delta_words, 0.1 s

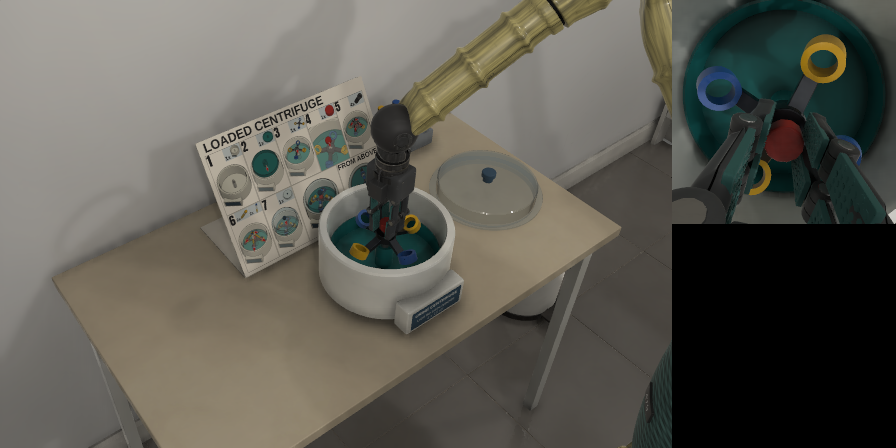R 112 998 1057, 0 100 1, 76 1 -65, 27. Base. Camera 1146, 1 69 72, 100 -1 0

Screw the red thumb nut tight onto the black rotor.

R away 1 cw 4 close 27 B500500500
